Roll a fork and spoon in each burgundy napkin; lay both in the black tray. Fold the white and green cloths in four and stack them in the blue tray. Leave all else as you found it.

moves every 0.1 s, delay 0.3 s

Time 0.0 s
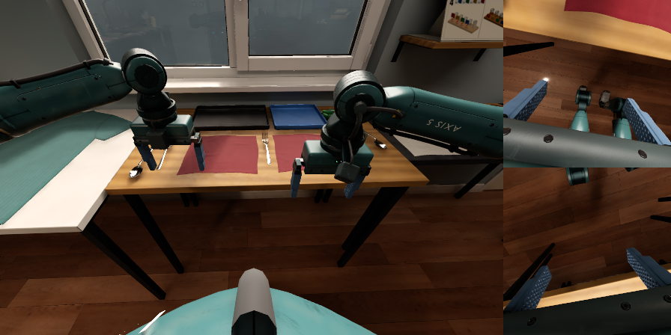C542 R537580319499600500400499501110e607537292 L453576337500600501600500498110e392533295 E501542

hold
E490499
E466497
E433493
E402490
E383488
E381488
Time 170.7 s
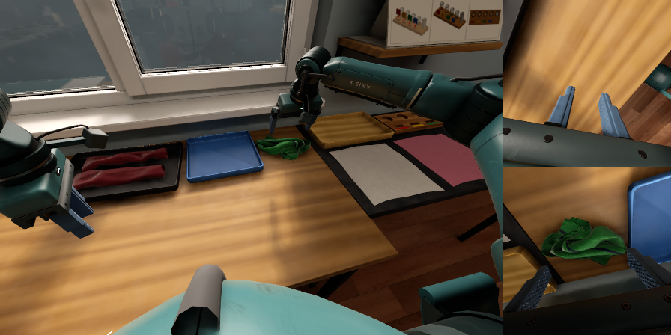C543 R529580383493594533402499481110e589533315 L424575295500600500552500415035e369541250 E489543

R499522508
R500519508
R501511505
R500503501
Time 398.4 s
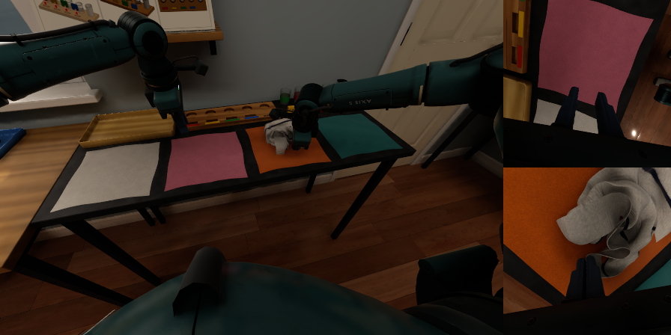C546 R536600376505594535513465593002e589522314 L453571360502598522523521405026e404523290 E488546

R499481500501498500500
R498481500501498500500
R498480500501498500500e500489496
R499481500501498500500
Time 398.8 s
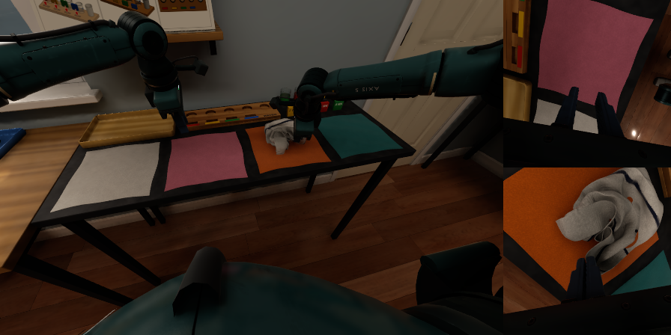C546 R536592376504593535511464593002e590519312 L453571360502598522523521405026e404523290 E488546

R499482500501498500500
R499485500
R499490500500499499500
hold
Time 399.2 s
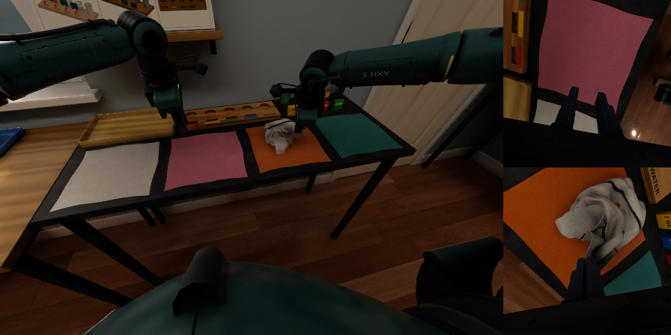C546 R535582376503593537508463593002e591514310 L453571360502598522523521405026e404522290 E488546

R500499501
hold
R500500500
hold
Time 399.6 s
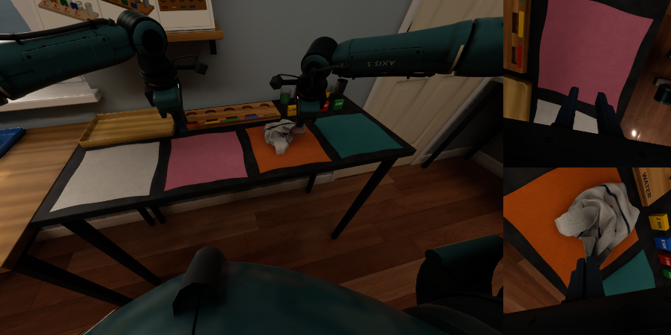C546 R535579376503593537506463593002e591513310 L453571360502598522523521405026e404522290 E488546

R499496500501499500500
R499491500
R500487500501499500500
R500483501502499500500
R499479501502498500500
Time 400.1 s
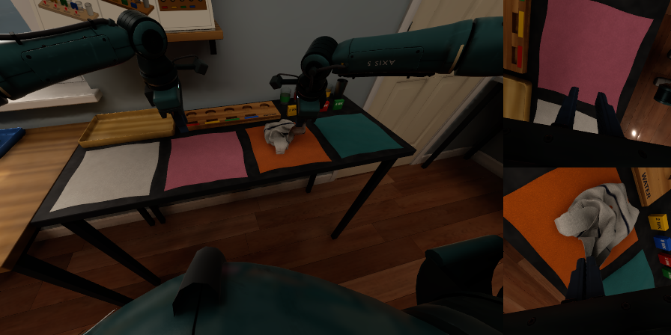C546 R535577376502592538506462592002e591513310 L453571360502598522523521405026e404522290 E488546

R498475500502498500500
R498471501503498500500
R498467501503497500500
R498465501503497500500e499486494
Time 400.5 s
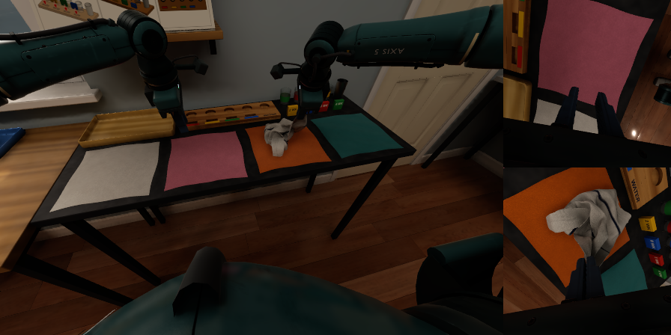C546 R534569377501592540504460592002e592510308 L453571360502598522523521405026e404522290 E488546

R498464501503497500500
R497465501503497500500
R498465501503497500500
R498465500503498499500
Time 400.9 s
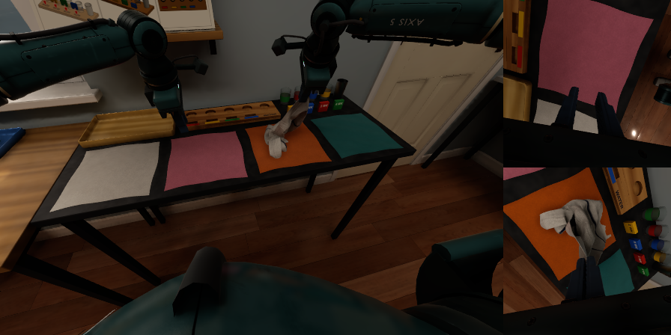C546 R533555377500590544500456590002e592505305 L453571360502598522523521405026e404522290 E488546

R497464500504498500500
R496466498505497500500
R496466496505497500500
R496466494505497500500e499487491
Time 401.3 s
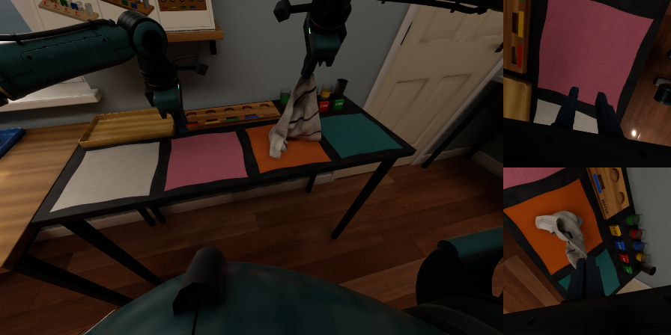C546 R532539377498588548497452588002e591500303 L453571360502598522523521405026e404523290 E488546

R494466493506497501500e499487491
R494466492506497501500e499488491
R494466492506497500500
R494467491506497500500
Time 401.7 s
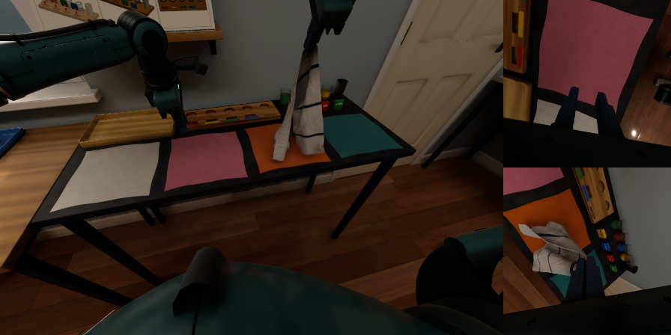C546 R531524375495584555493445583002e591495300 L453571360502598522523520405026e404523290 E488546

R494468490505497501500
R491472486505498501500
R488478480504498500500
R485482476503498500500
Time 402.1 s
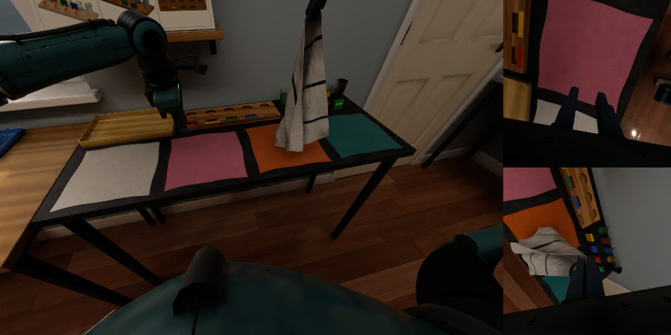C546 R528509371492578562490438578002e590491296 L453571360502598522523520405026e404522290 E488546

R484484474503498501500
R484486473
R485487474502499500500
R486487477503498500500
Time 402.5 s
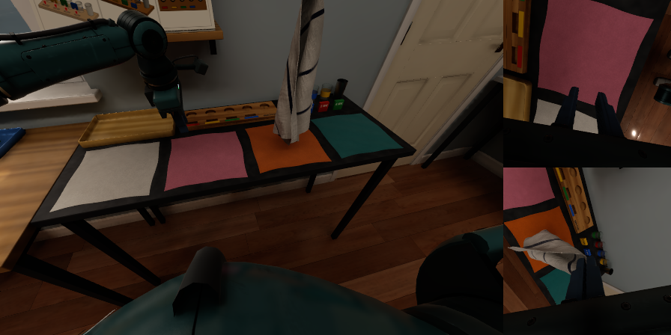C546 R522499361489575566488433574002e590487293 L453571360502598522523521405026e404522290 E488546

R488489480e497490491
R490491483502499501500
R491492485
R493494489501499500500
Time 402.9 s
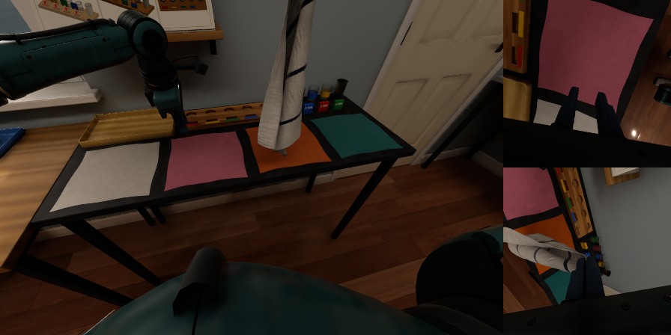C546 R516494350488572568487431571002e588482289 L453571360502598522523521405026e404522290 E488546

R495496493
R498498496
hold
hold
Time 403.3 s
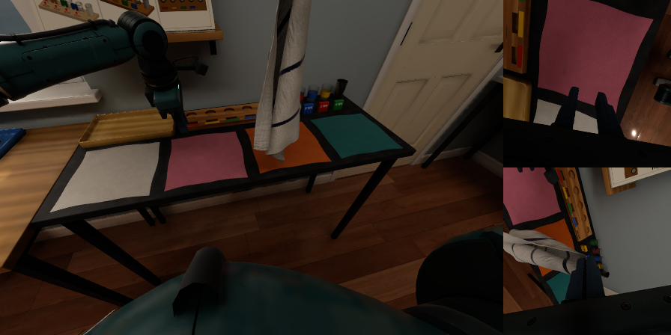C546 R512491345486571569486429570002e586480288 L453571360502598522523521405026e404523290 E488546

hold
hold
hold
hold
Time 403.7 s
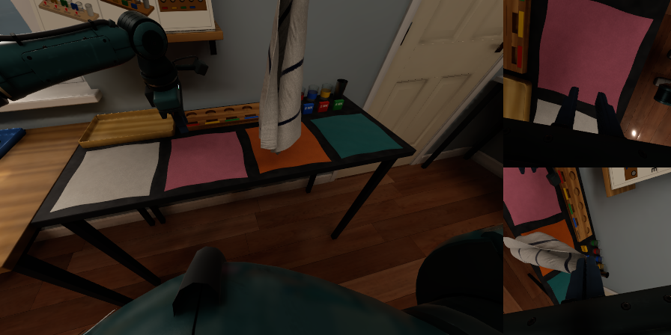C546 R512490344486571569486429570002e586480287 L453571360502598522523521405026e404523290 E488546

hold
hold
hold
hold
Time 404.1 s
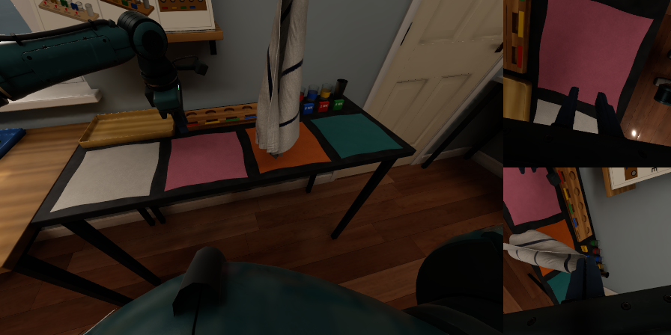C546 R512490344486571569486429570002e586480287 L453571360502598522523521405026e404523290 E488546

hold
hold
hold
hold
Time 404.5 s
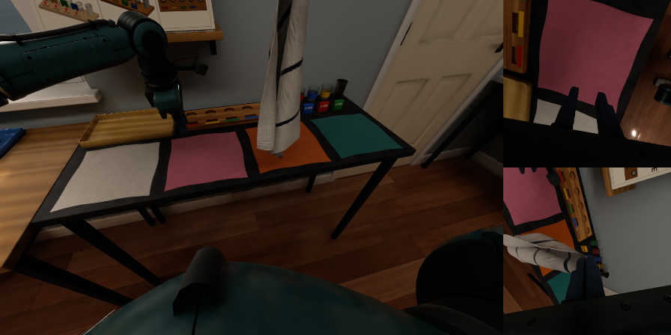C546 R512490344486571569486430570002e586480287 L453571360502598522523521405026e404523290 E488546

hold
hold
hold
hold
